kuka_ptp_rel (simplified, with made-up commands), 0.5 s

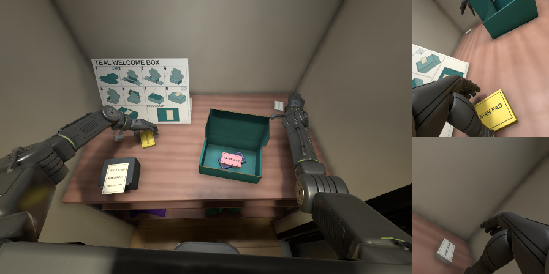R joints 36 11 -2 47 -38 -16 51, 734 -347 930, 56 -18 -81, 77 -25 59, 81, tips 12 -10 103, 18 89 104, 3 89 106, -10 90 102, -23 85 87. L joints 50 40 -69 48 111 -49 -74, 579 300 850, 0 -1 -100, -53 85 0, 81, tips 13 10 104, 18 -88 105, 3 -88 106, -10 -89 102, -22 -84 88. Torso joints 845. Base. Head 3 54. Camera 128 4 1505, 58 3 -82, 5 -100 0

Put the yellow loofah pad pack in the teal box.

L: PTP_REL {A1 -0.52, A2 -2.37, A3 1.15, A4 -4.45, A5 0.66, A6 -0.75, A7 -3.33}
L: GRIP(70.4)
L: SET_thumb({thumb_x 0.0, thumb_y -3.7, thumb_z 0.5})
L: SET_index({index_x -0.1, index_y 9.2, index_z 0.6})
L: SET_middle({middle_x 0.0, middle_y 6.9, middle_z 0.0})
L: SET_ring({ring_x 0.0, ring_y 8.2, ring_z 0.0})
L: SET_little({little_x 0.1, little_y 10.5, little_z 4.2})
